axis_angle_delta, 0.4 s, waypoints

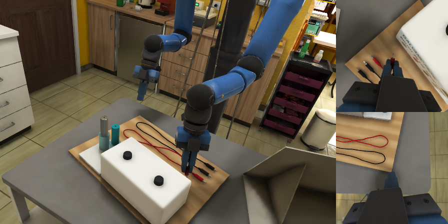R 407 -177 87, 43 10 -90, 19 -98 -2, 0. L 617 144 67, 23 13 -97, 49 -87 0, 10. Base. Camera 1124 272 595, -76 -34 -55, -49 86 15

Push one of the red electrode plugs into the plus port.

right position: 2.0 7.7 -1.0; rotation: 0.17 -0.92 0.35 9.2; gripper: 0.1
left position: -0.1 -1.8 -0.2; rotation: -0.01 0.02 -1.00 17.0; gripper: 0.0
base: 0.0 0.0 0.0
